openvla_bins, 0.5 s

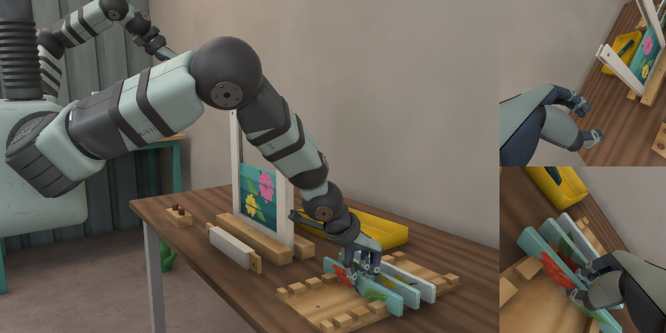R 208 215 823, 4 98 20, 87 -13 47, 6, tips 13 29 104, 20 47 106, 5 48 106, -8 36 48. L -204 -220 1218, 1 98 21, -99 5 -16, 30, tips 13 -18 104, 20 -61 105, 5 -61 105, -8 -34 55. Base. Camera 422, -3 -98 -21

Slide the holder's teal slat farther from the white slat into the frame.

124 52 115 128 128 128 0 128 128 128 128 128 128 128 128 128 128 128 128 128 128 128 128 128 128 96 128 128 128 128 128 128 128 128 128 128 128 128 128 128 128
